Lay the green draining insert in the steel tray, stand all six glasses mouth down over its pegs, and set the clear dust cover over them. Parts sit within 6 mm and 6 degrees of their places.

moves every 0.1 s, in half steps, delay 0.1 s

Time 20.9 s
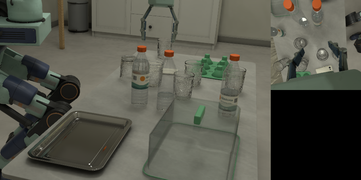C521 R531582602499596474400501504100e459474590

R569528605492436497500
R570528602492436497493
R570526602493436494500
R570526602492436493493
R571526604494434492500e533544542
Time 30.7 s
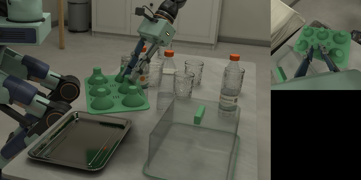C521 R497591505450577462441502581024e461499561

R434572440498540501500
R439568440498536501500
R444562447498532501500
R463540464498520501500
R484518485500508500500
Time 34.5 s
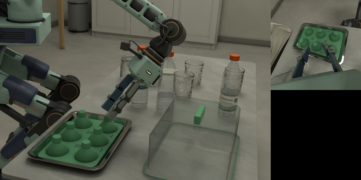C521 R490605494443581484475502597058e462518553

R569426562507502477503
R570426564507502477500
R571426566507502477503
R573426565507502477500
R572426563507504477503
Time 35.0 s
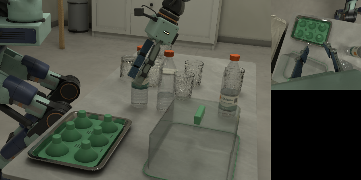C521 R509584511461592489477502597064e460500560

R571434566507504477500
R573444570507502477506
R577464579507500477500
R580484582507500477507
R583496587506502475500e503486516
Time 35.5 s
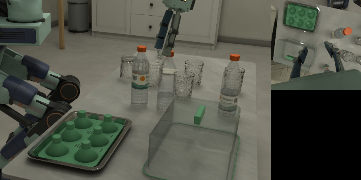C521 R530569531482598495479501598075e461492567

R583500587506502475508
R581502588507500477500
R585504591506500475507
R580508586506502475500
R578514585506502475504
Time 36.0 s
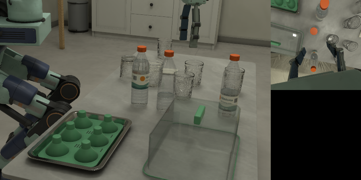C521 R553570555504600500480501598093e465491574

R574532582505504473500
R571548579505506473503
R565562578504508471500
R563572577504508471503
R561574573504510471500
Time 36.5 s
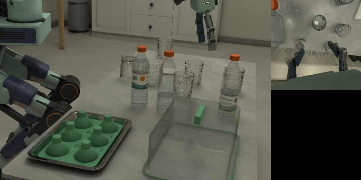C521 R572581578528596504486501599102e469492580

R561574573503510470500
R560572576503508470500
R558572572504508471504
R552564564501508475500
R539550550501506479500
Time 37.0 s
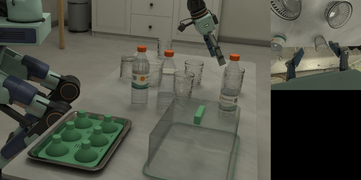C521 R589601598552586504494499600107e477500591

R523530531500504487500
R511514508499502494500
R503504501
hold
R500502500
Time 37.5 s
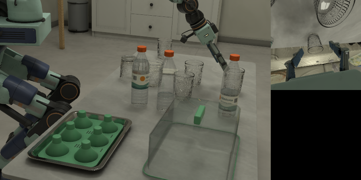C521 R593606604558581503496499600107e479502596

hold
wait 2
R502502499
R506508499
R518526500
R529542502
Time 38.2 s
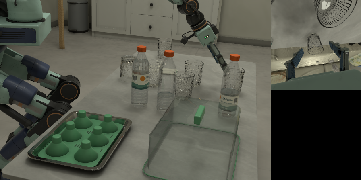C521 R595608604558581503496500600107e480506596

R536554501
R538552502499500498500
R534548502
R529540502499500498460
R520526500501500497460
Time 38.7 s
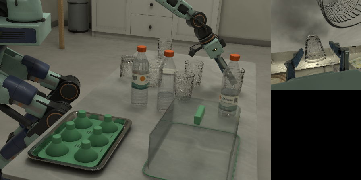C521 R605622604558581502496500600104e485527599

R509510500501500497460
hold
hold
hold
hold
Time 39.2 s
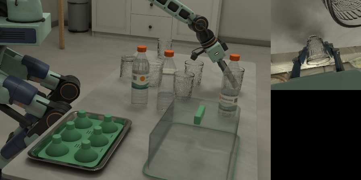C521 R606623604559581503496499600074e485529599

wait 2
R500500500
R498494501
R496478500499500503500
R490454498498498505500
R470434497499494512500e491440476
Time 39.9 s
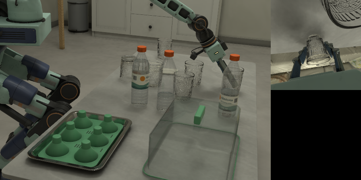C521 R605622604558581503496500600074e485527599

R444424493499488522500
R425418491497484530500
R412418493495482536500
R406422493494480538500
R404428492494478538500
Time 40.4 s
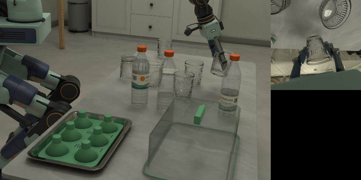C521 R587600603536593505483501599074e478505591

R396444491491472537500
R390464492489468538500
R386486492485464538500
R380500494484460536500e484468499
R377508496480458534500e481464502
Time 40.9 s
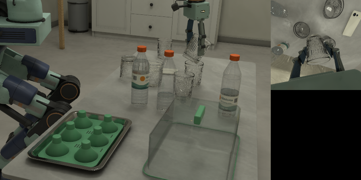C521 R558590601502600499455501590074e473493590

R378508494478458533500
R378510494475458532500
R380516490474462530500
R386532483472466529500
R395546474471474527500
